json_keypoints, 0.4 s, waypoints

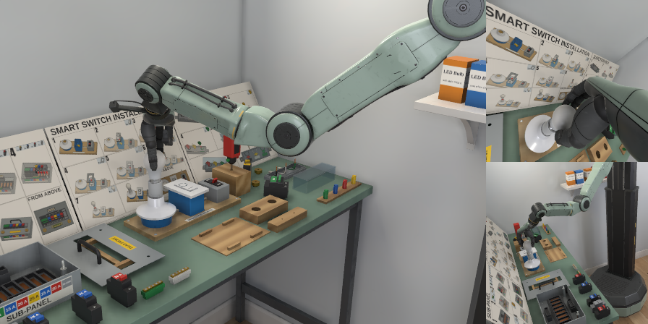R 756 -234 1001, 0 0 -100, 23 -97 0, 53, tips 18 19 149, 31 91 150, 8 91 150, -13 52 67. Base. Camera 293 1089 1518, 16 -92 -35, -98 -17 2
{"arm": {"points": [755.5, -233.4, 1120.5, 747.2, -198.5, 1000.4, 764.1, -269.2, 1000.7], "thumb": [18.3, 19.4, 148.6], "index": [31.2, 91.1, 150.1], "middle": [8.3, 91.2, 149.9], "ring": [-13.5, 52.0, 67.1]}, "base": [0.0, 0.0, 0.000]}

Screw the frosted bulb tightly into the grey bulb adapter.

{"arm": {"points": [768.2, -245.7, 1120.6, 758.4, -209.4, 1000.5, 777.9, -282.3, 1000.6], "thumb": [18.3, 18.4, 148.6], "index": [31.2, 93.1, 150.2], "middle": [8.2, 93.2, 150.0], "ring": [-13.5, 52.1, 67.1]}}
